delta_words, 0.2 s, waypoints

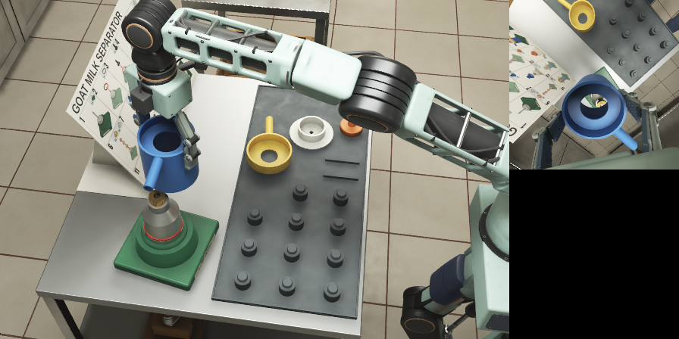R -172 888 780, -3 100 1, 76 3 -65, 104. Base. Camera 2028, -1 78 63, 100 2 0

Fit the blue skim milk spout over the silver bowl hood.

R left 22 down 6 near 36 cw 5 close 8 B500500500
